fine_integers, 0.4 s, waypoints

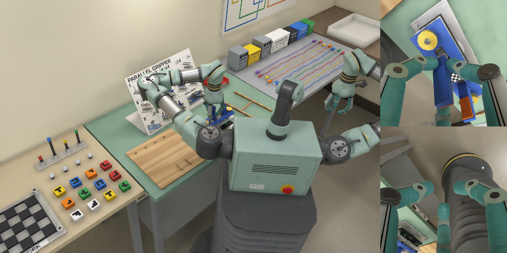R 353 -320 249, 0 0 -100, -97 23 0, 31, tips 0 -24 146, 20 12 147, -20 12 147. L 388 202 142, 0 -2 -100, 72 69 -1, 15, tips 0 13 146, 15 -9 146, -14 -9 146. Base. Camera -785 249 1130, 74 3 -67, 7 -100 3
35280,-31981,24869,19445,-24670,16,3124,0,-2377,14646,2027,1199,14668,-2028,1195,14655,38792,20203,14243,12328,28867,-246,1458,0,1266,14566,1461,-857,14570,-1383,-858,14574,0,0,0

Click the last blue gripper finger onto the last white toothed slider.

35276,-31996,24865,19444,-24670,15,3087,0,-2364,14641,1954,1143,14667,-1998,1167,14654,38817,20172,12930,12342,28856,-248,3,0,202,14018,-153,-198,13753,284,-205,13673,0,0,0
